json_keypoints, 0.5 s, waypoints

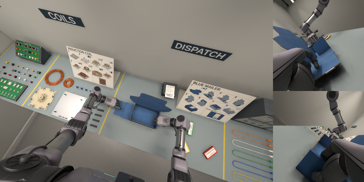R 322 -118 900, -2 32 -95, -10 94 32, 3, tips 15 35 123, 21 54 125, 5 53 125, -11 51 122, -29 53 109. L 358 232 875, 0 -44 -90, -1 90 -44, 29, tips 16 -16 108, 24 -76 110, 5 -44 74, -11 -40 66, -27 -38 59. Base. Camera 214 16 1788, 35 10 -93, 28 -96 0
{"right": {"points": [324.5, -156.6, 1013.9, 322.7, -129.3, 896.5, 320.4, -107.2, 904.0], "thumb": [15.2, 34.8, 123.5], "index": [21.0, 53.8, 125.4], "middle": [5.0, 52.6, 125.1], "ring": [-11.1, 51.1, 121.8], "little": [-29.2, 52.5, 108.7]}, "left": {"points": [357.5, 284.4, 983.3, 357.5, 254.0, 864.6, 358.1, 209.6, 886.2], "thumb": [15.6, -15.6, 108.4], "index": [23.6, -76.4, 109.9], "middle": [5.0, -43.6, 74.3], "ring": [-11.3, -40.3, 65.9], "little": [-27.1, -37.7, 59.2]}, "base": [0.0, 0.0, 0.000]}

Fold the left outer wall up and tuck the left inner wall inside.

{"right": {"points": [323.9, -156.9, 1010.2, 321.7, -127.7, 893.4, 319.8, -108.9, 899.8], "thumb": [17.2, 63.8, 111.4], "index": [19.0, 33.8, 115.4], "middle": [5.0, 43.7, 120.8], "ring": [-11.1, 45.5, 119.1], "little": [-29.7, 51.6, 108.5]}, "left": {"points": [357.0, 259.6, 983.1, 357.0, 228.4, 864.7, 357.6, 184.7, 886.2], "thumb": [15.4, -16.0, 108.6], "index": [24.3, -76.4, 110.2], "middle": [5.0, -43.6, 74.7], "ring": [-11.3, -40.3, 66.0], "little": [-27.1, -36.9, 59.2]}}
